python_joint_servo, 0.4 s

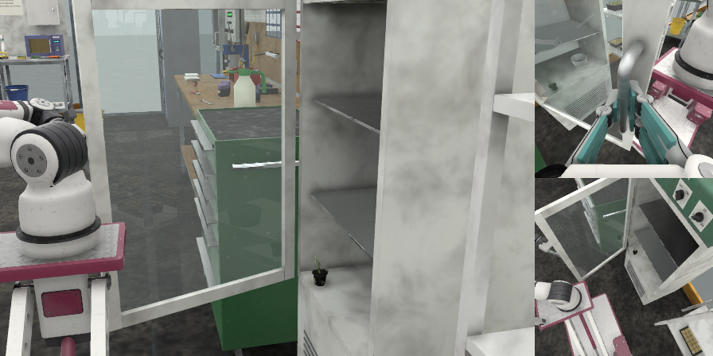R joints -64 81 -84 114 20 85 -83, 555 -52 443, -67 -60 -44, -67 74 1, 11. Torso joints 429. Camera -878 -195 814, 93 -21 -29, -22 -98 -1
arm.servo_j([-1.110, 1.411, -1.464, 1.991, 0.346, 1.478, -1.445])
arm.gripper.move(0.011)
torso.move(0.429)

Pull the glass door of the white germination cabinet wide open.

arm.servo_j([-1.130, 1.385, -1.498, 2.029, 0.307, 1.465, -1.474])
arm.gripper.move(0.000)
torso.move(0.409)
